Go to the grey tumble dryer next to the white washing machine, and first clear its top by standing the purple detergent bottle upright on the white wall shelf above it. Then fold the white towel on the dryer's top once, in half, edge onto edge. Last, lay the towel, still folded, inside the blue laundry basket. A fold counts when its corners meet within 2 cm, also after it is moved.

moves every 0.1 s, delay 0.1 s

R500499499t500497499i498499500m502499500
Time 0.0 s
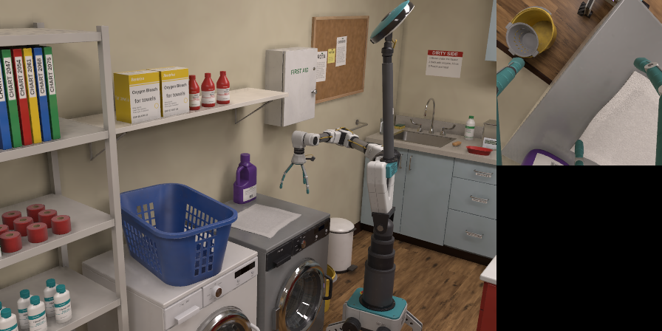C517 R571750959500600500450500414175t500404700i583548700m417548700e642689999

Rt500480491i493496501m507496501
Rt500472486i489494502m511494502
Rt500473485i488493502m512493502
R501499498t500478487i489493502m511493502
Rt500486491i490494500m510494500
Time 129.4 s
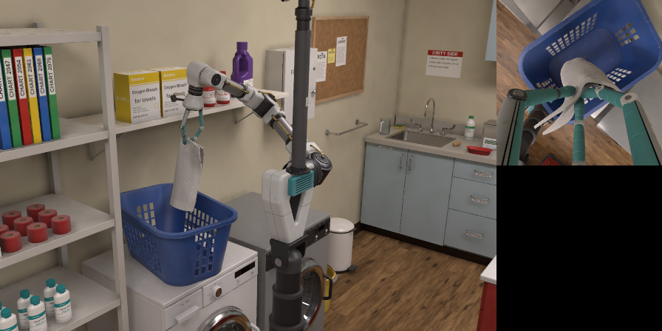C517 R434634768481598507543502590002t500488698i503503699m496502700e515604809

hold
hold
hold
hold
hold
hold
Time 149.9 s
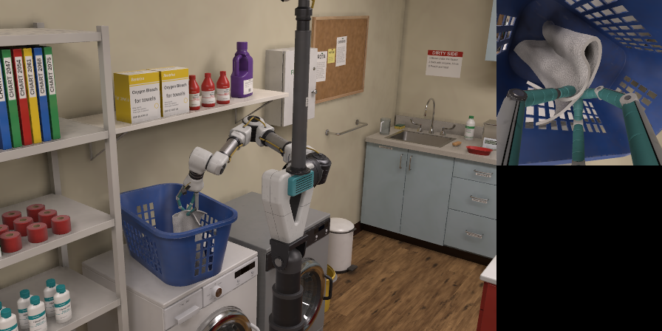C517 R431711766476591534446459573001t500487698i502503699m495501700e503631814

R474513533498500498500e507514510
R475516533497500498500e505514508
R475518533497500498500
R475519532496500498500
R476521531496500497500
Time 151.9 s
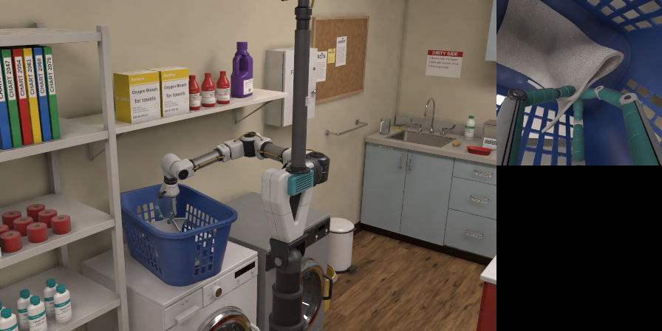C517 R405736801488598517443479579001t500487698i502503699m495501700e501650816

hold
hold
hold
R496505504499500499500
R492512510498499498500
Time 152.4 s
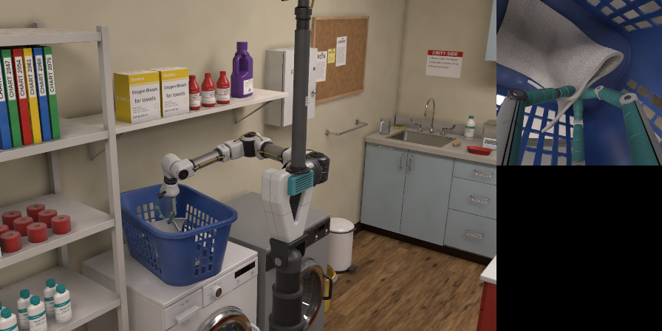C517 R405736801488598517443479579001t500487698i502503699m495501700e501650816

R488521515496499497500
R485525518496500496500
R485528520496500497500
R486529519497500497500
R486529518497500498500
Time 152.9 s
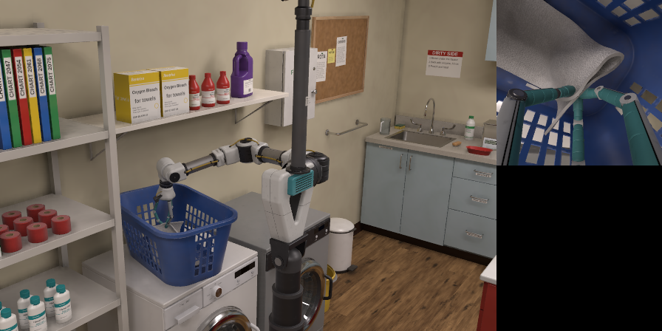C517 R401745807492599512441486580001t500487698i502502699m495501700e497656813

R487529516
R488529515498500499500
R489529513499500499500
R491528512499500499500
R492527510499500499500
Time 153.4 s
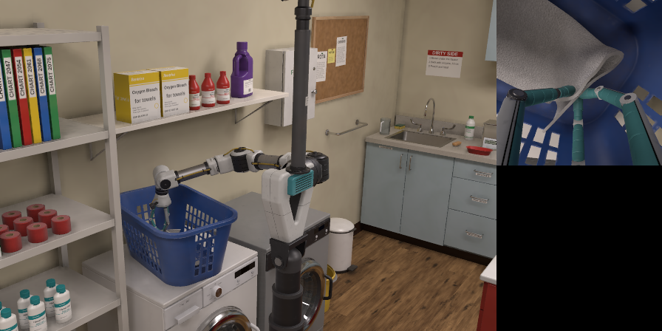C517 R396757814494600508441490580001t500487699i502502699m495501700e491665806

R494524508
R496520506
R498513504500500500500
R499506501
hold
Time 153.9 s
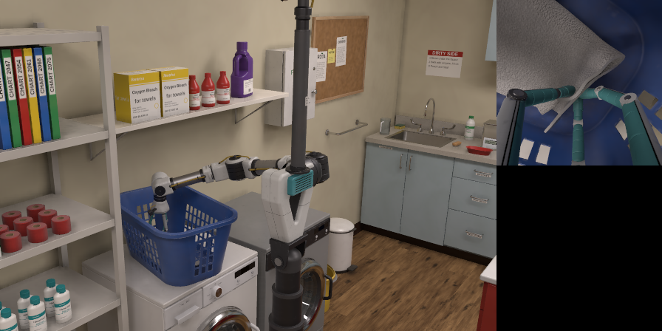C517 R393766817495600507441492580001t500487699i502502699m495501700e486672798

hold
hold
hold
hold
hold
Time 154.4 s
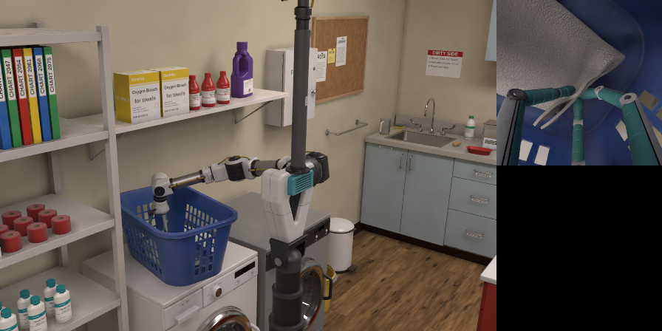C517 R393767817495600507441492580001t500487699i502502699m495501700e486672797

R502498498
hold
hold
hold
hold
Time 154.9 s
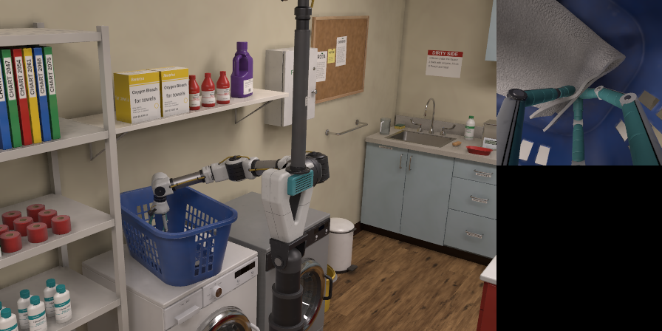C517 R393766817495600507441492580001t500487699i502502699m495501700e486672798

hold
hold
hold
hold
hold
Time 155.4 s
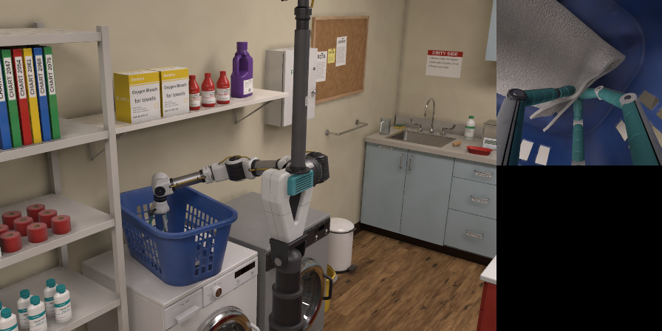C517 R393766817495600507441492580001t500487699i502502699m495501700e486672798

hold
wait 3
R500503499
R499508500
R499512501
R498514501
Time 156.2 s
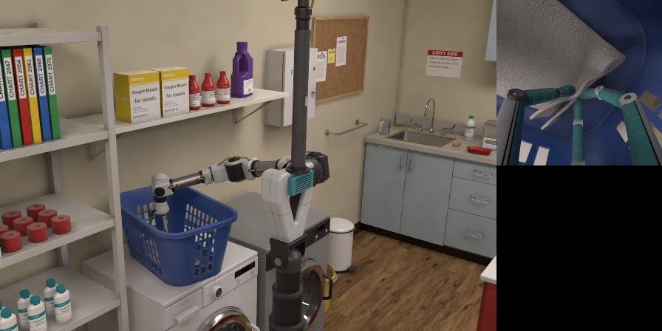C517 R393768818495600507441492580001t500487699i502502699m495501700e486673797

R499513502
R499512501
R500507500
hold
hold
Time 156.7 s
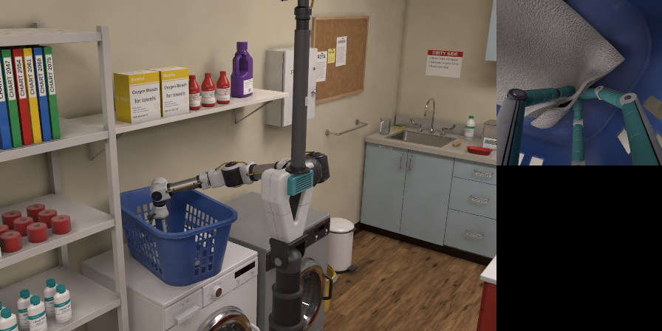C517 R392773819495600507441492580001t500487698i502503699m495501700e482677790

hold
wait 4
R503499498
hold
hold
hold
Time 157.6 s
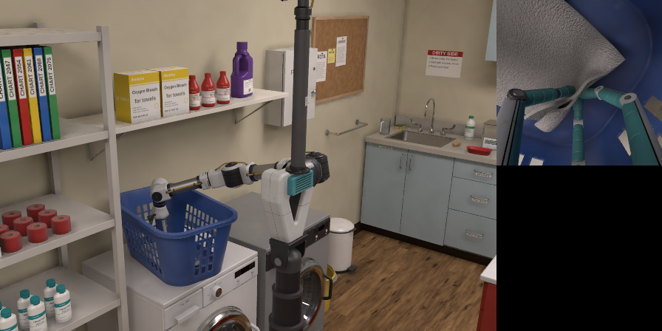C517 R392773819495600507441492580001t500487698i502503699m495501700e483677790

hold
hold
Rt500495500i503501499m498503499
hold
Rt500494501i503501499m498503499
Rt500493501i504501500m498502499
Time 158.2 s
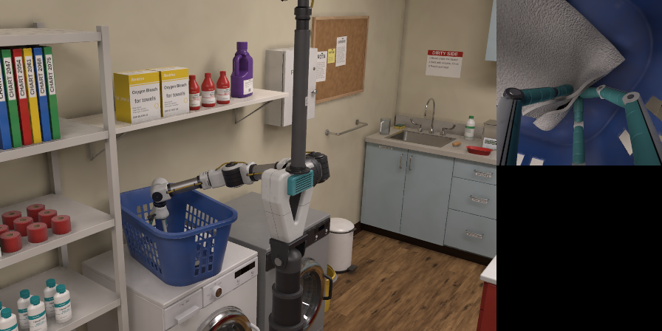C517 R392773819495600507441492580008t500483698i505504698m493503699e483677791

Rt500494501i505502500m497502499
Rm496502500
Rt500498500i505503500m495503500
Ri505503501m495503501
Ri506503501m495503501
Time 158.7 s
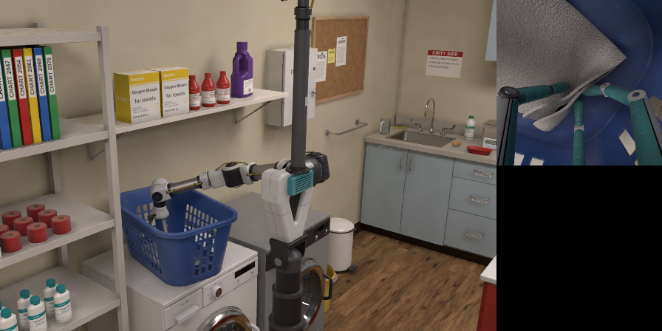C517 R392774819495600507441492580021t500476699i511507698m488507698e483677791

Ri506503501m495503501
Ri505503500m495503500
Ri505503500m495503500
Ri505503500m495503500
Ri506503501m495503501
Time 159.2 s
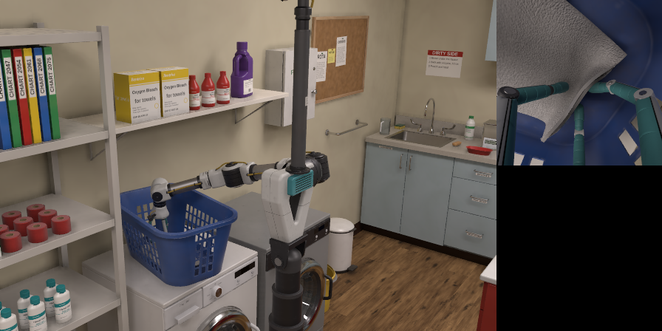C517 R392773819495600507441492580033t500476699i519511699m480511699e483677791

Ri505503501m495503500
Rm497502500
hold
hold
hold
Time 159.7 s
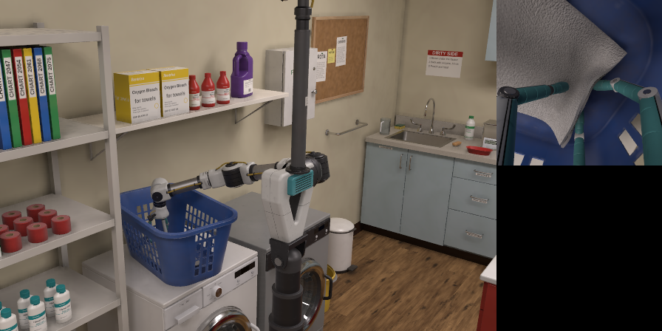C517 R392773819495600507441492580042t500476699i525515700m475515699e483677791

hold
Rt500494500i506503500m494503500
Rt500493501i508504501m492504501
Rt500493501i508504501m492504501
Rt500493501i508504501m493504501
Ri508504501m493505501
Rt500495500i508504501m493505501
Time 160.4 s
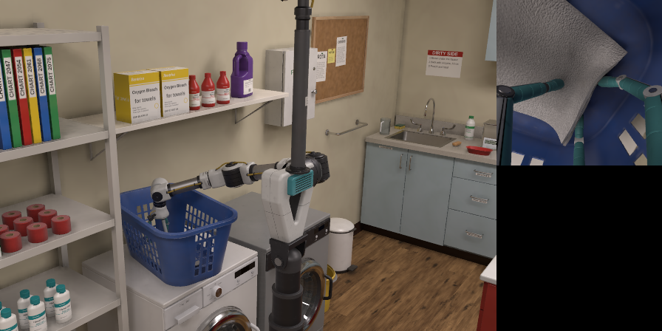C517 R392773819495600507441492580063t500466700i535520701m465520700e483677791

Rt500495499i507505500m492504500
Rt500495499i507505500m492504500
Rt500495500i508505500m492504500
Rt500494500i508504500m492505500
Rt500494500i508504500m492505500
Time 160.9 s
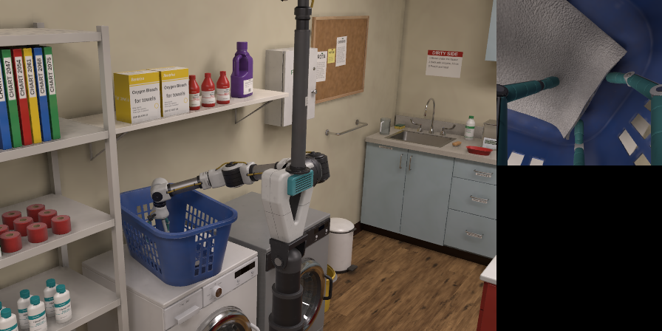C517 R392773819495600507441492580087t500459700i547527701m453527701e483677791

Ri508504500m492504500
Ri508504500m492504500
Ri508505499m492504499
Ri508505499m492505499
Ri508505499m492505499
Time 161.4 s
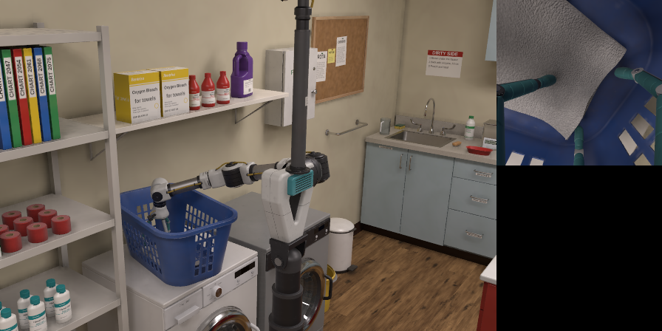C517 R392773819495600507441492580109t500454700i559534701m441534701e483677791

Ri507504499m494504499
Ri505503499m495503499
hold
hold
hold
R502488498t500479500i490494500m510494500e500492506
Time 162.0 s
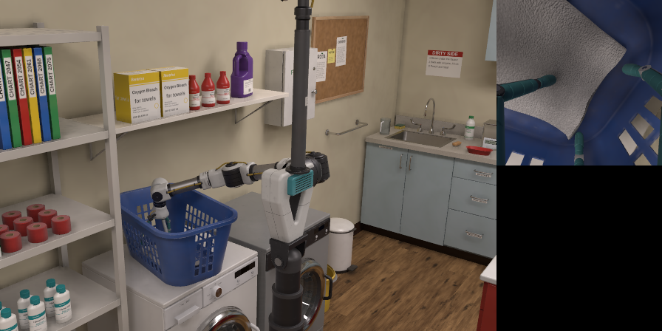C517 R392773819495600507441492580122t500454700i568539700m432539699e483677791

R502478498t500474500i495497500m505497500e503485513
R502467497t500472499i502501500m498501500
R503460495t500481499i511506500m489507500
R506455491t500483500i514508500m486508500
R509451486501500501500t500486500i512507500m488507500
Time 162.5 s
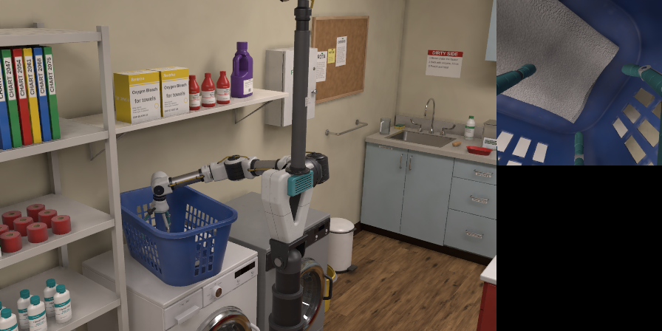C517 R393764818495600507441491580148t500419699i570540700m430540700e485671797

R514449478t500492500e520466531
R518448470502500501500e521465529
R521447464502500501500e520464525
R523447460502500502500
R524447460502500502500
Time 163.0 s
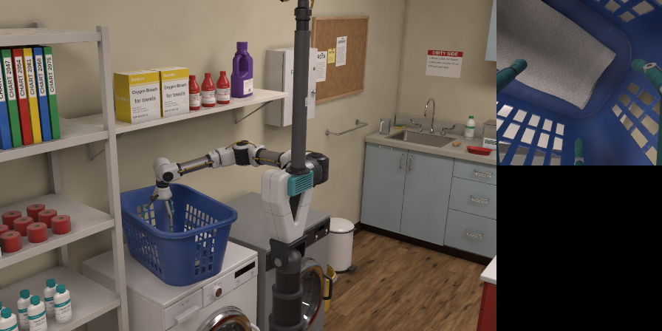C517 R398744809493599510441488580171t500408699i580546700m421546699e493658809

R524448459502500502500e515466513
R524448459502500501500
R524448459503500501500
R524448459503500501500
R523448460502500501500
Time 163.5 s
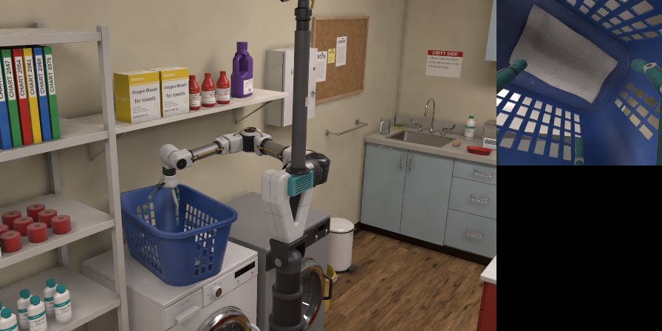C517 R407723793490599513442483579171t500408699i579546700m421546700e500644815

R522451462502500501500
R520456465502500501500e505472497
R516465472
R512474479
R507484487501500500500
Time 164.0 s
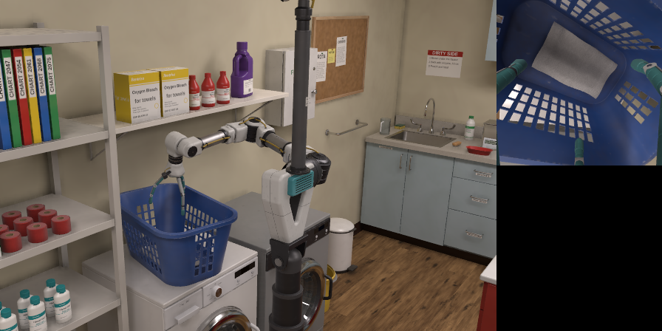C517 R415706780488598516442480579171t500408699i579546700m421546700e503632815

hold
hold
R500498497500500500500
R500499498
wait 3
R499500499
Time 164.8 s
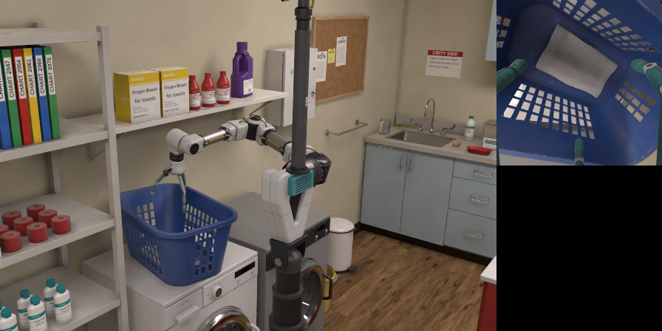C517 R416703778488598517442479579171t500408699i579546700m421546700e503630814

hold
hold
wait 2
R502503497500496499500
R504508496501492499500
R508515495501487498500
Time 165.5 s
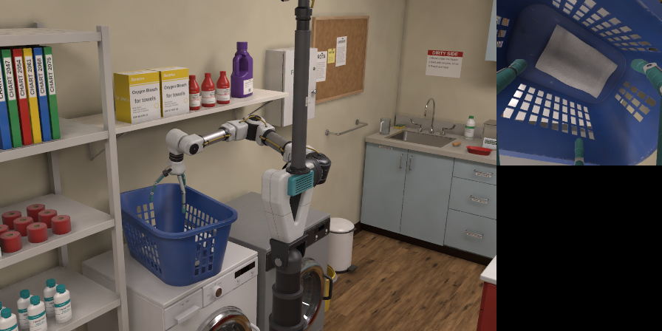C517 R416704778488598517441480578171t500408699i579546700m421546700e503630814

R510520494502482497500
R513523493502479496500
R513525493502477496500
R513526493502477496500
R514527492502476495500e504511506
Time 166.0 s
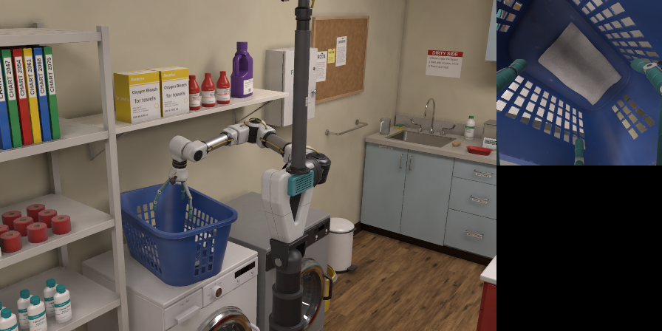C517 R420711776488598516424481562171t500408699i579546700m421546700e504634816

R514527492502476495500
R514527492502476495500
R513527492502476496500
R514528493502476496500
R513532492502477496500
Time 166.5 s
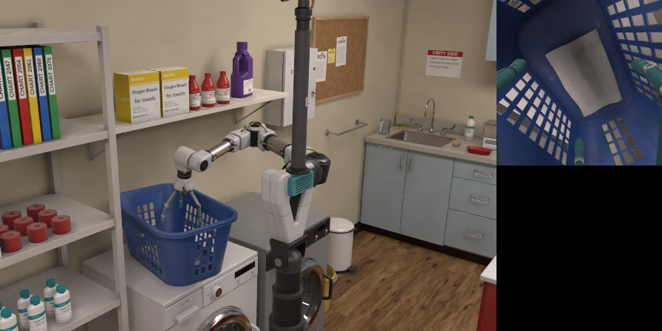C517 R425722774489598515407485533171t500408699i579546700m421546700e505639818

R513536492501478496500
R512543491501481496500
R511546491500483497500e499525502
R510548491500487497500e498524501
R508547492500489498500e496523499
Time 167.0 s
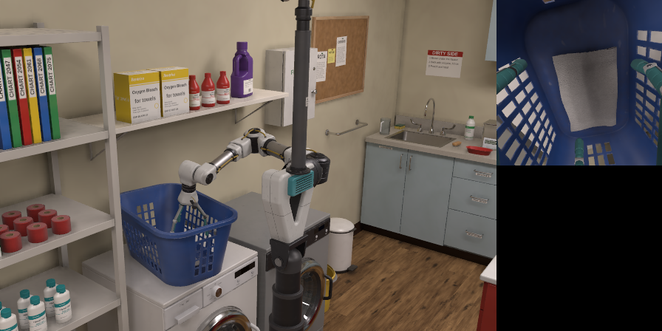C517 R430738771490599513401490504171t500408699i579546700m421546700e505647820

R507547492500491498500
R506544493500492498500
R506538494500494498500
R505530495499495499500
R503519496
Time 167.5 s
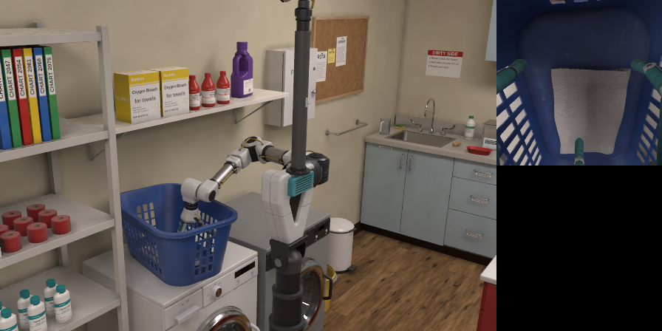C517 R433756769492599512401493491171t500408699i579546700m421546700e503657819

hold
hold
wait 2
Rt500502500i500500499m501499500
Rt500509502i492496502m508495502
hold
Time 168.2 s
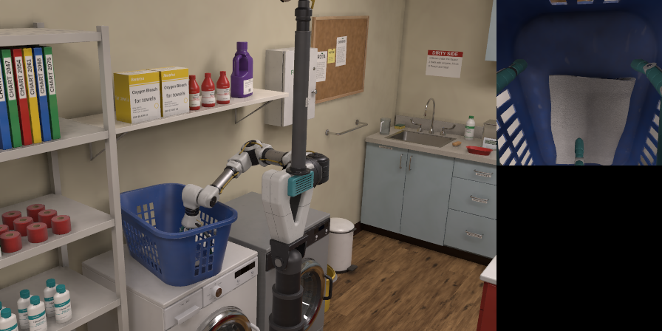C517 R434761768492599511401493489170t500409699i579546700m421546700e504660818

Rt500509502i492496502m508496502
Rt500509502i492495502m508496502
Rt500509502i492495502m508496502
Rt500509502i492495502m508495502
Rt500509501i492495501m508495501
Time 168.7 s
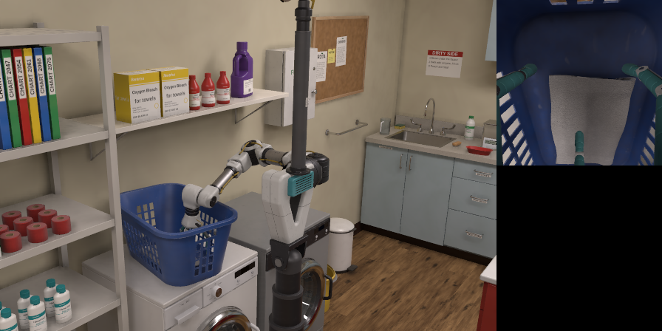C517 R434761768492599511401493489141t500424703i567539703m434539703e504660818

Rt500509501i492495501m508495501
Rt500509501i492495501m508495501
Rt500509501i492496501m508495501
Rt500509501i492496501m508495501
Rt500509500i492496500m508496500
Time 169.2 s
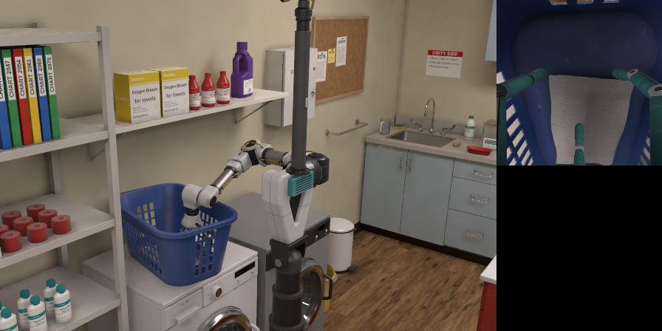C517 R434761768492599511401493489112t500438705i554531705m446531705e504660818

Rt500509500i492495500m508496500
R502500499500498499500t500509500i492495500m508496500
R505503499500496497500t500509500i492495500m508495500
R507505500499493495500t500509500i492495500m508495500
R509507500499491494500t500509500i492495500m508495500
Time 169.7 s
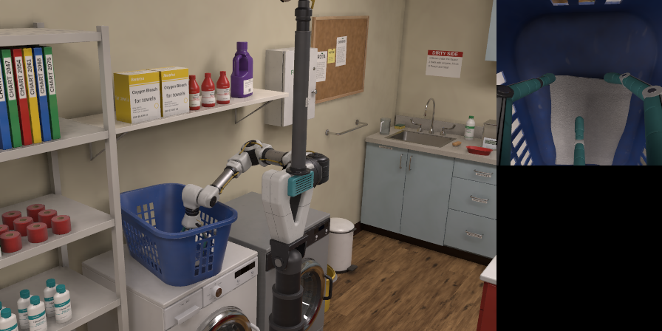C517 R434762768493599510401494487083t500453705i542524705m458524705e504660818

R510507500499490493500t500509499i492496499m508495499
R511508500499490493500t500509499i492496499m508496499
R511508500499490493500t500509499i492496499m508496499
R511508500498490493500t500509499i493495499m508496499
R511508500498490493500t500509499i493495499m507495499
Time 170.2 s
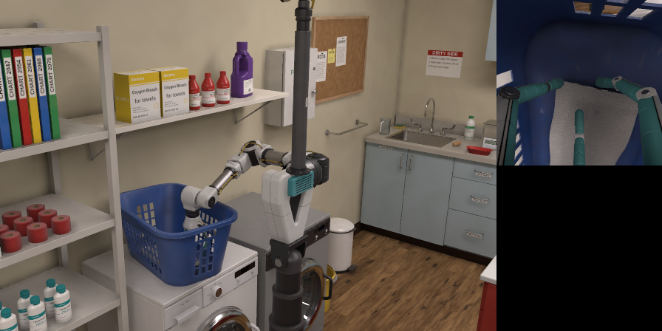C517 R438765768500600508403503475054t500468704i530517704m471517704e503661818

R511508500498490493500t500509498i493495498m507495498
R511508500499490492500t500508498i492496498m507495498
R511508500499490492500i492496498m508496498e497500497
R511508500499490493500t500504498i493496498m507496498
R510508501499490493500t500503498i494496498m506497498
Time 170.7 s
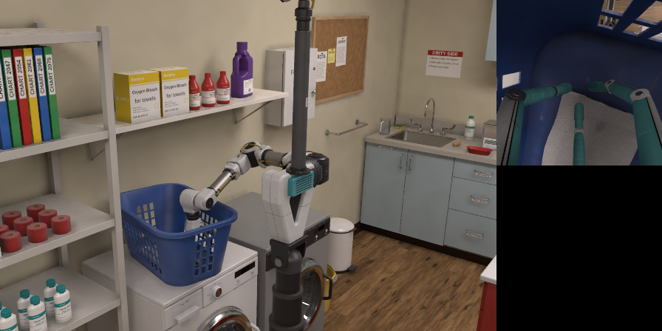C517 R443768769510599506409511461027t500481701i518510701m482510701e503662817

R510508500499491493500t500503499i494497499m506497499
R509507500499492494500
R507505499499494495500i497499500
Ri499499500m501499500
hold
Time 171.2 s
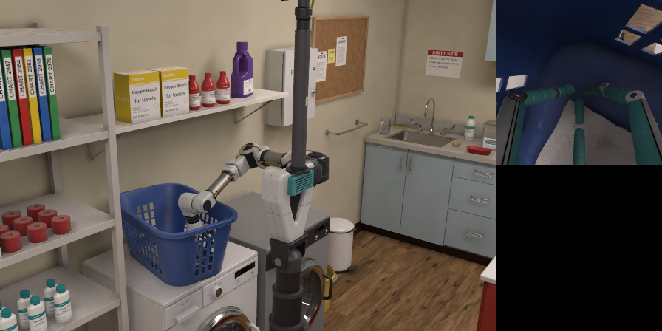C517 R448772769517598506415518450013t500485700i510506700m490506700e501663816

R501499499
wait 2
R500505500
R500511501
R500515503
R499514504
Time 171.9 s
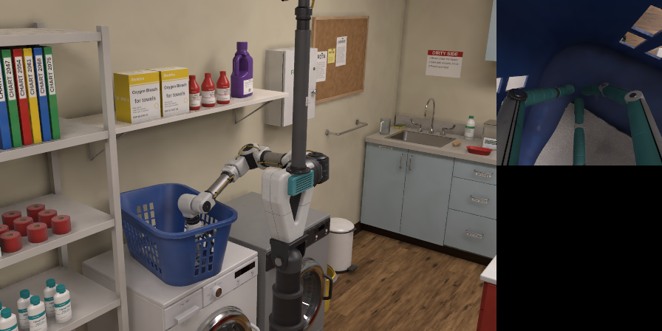C517 R448773769519598506416519449012t500485700i510505700m491505700e501664816

R497509506
R495505507
R494502508m498501501
R493502509i498503500m496502501
R493502509i498505501m493504503
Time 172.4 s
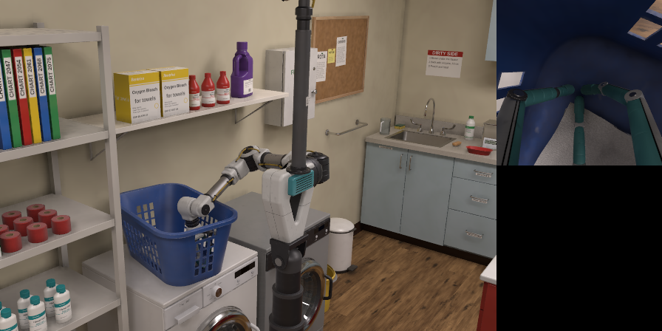C517 R447777772519598506416519449010t500485700i510503699m493504699e501666816

R494502507
R496502505i499506502
hold
hold
hold
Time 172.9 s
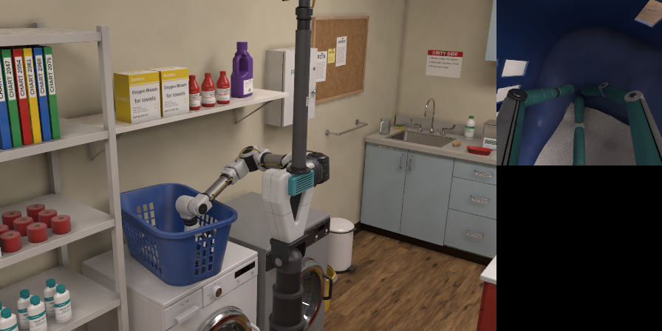C517 R445776774519598506416519449010t500485700i509505700m492505699e501666816

hold
R499501501
R499499502
hold
hold
Ri500502500m500500499
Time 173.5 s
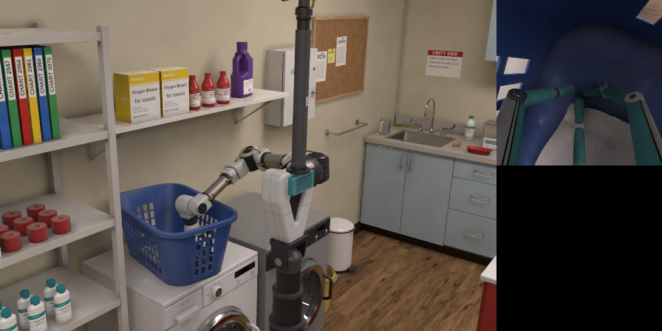C517 R445776775519598506416519449013t500485700i509508700m490506700e501666816

R500500499i500501500
hold
Ri501500500
R502499497
R505498493i501500500
R508495489e500495501
R510491486i501499500
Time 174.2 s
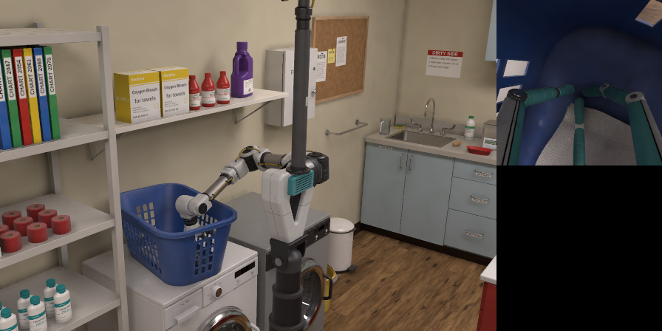C517 R445776775519598506416519449012t500485700i509508700m491506699e501666816

R510488485
R510485484
R508487487
hold
R503495496
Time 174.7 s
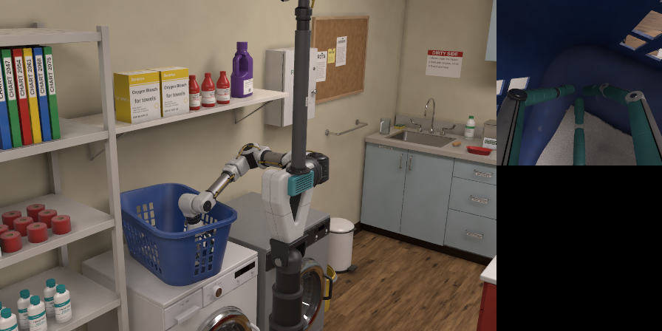C517 R449772769518598506416519449013t500485700i510507700m491506699e502663816

hold
hold
hold
R498491503
R495483508
R489478515
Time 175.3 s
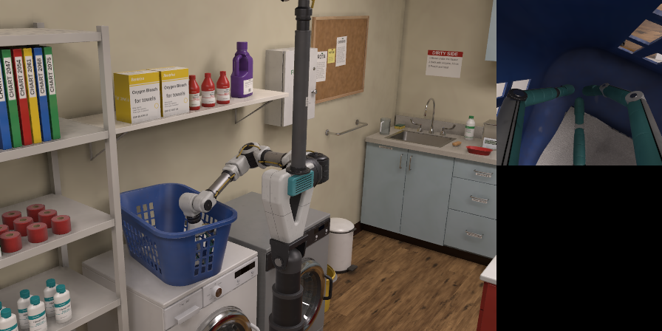C517 R449771769519598506416519449013t500485700i510507700m491506699e502662817

R485480522
R480485527
R477489531e501494501
R475492533e499494499
R475493533
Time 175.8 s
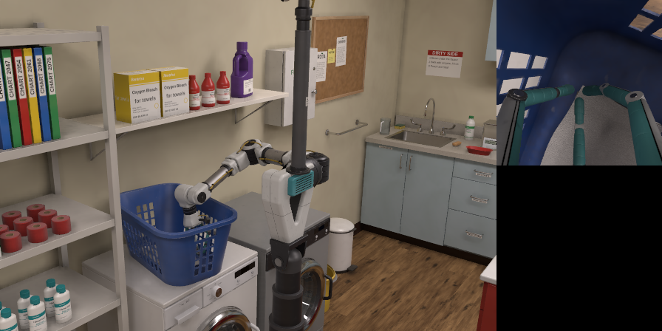C517 R443764778519598506416519449013t500485700i510507700m491506699e503659818

R479495529
R483496524
R489497515
hold
hold
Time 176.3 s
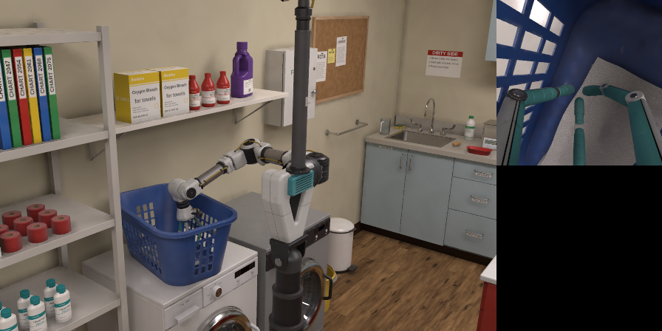C517 R435762790519598506416519449013t500485700i510507700m490506699e502658817

hold
hold
R498490496501500503500t500499500i504501500m496502501
R494479494501501506500t500494500i509504500m491505501
R490464490501503510500t500488500i513507500m487508501
R487454488501504512500t500484500i515508500m485509500
